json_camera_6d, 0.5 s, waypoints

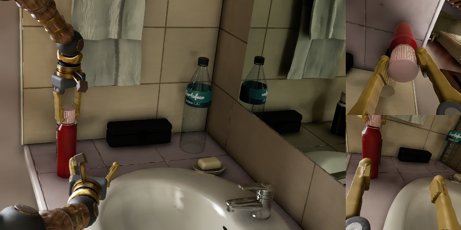R -203 133 1321, -1 -39 92, 99 11 6, 95. L -298 -3 1451, -11 91 40, -63 25 -74, 40. Camera 790, 10 -92 -39
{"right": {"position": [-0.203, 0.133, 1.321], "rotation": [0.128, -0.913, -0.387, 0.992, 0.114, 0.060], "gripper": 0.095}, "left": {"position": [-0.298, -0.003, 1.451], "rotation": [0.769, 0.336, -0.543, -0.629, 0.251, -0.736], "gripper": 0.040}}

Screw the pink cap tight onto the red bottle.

{"right": {"position": [-0.202, 0.133, 1.323], "rotation": [0.130, -0.914, -0.385, 0.991, 0.115, 0.060], "gripper": 0.095}, "left": {"position": [-0.301, 0.011, 1.456], "rotation": [0.290, 0.423, -0.859, -0.951, 0.028, -0.307], "gripper": 0.030}}
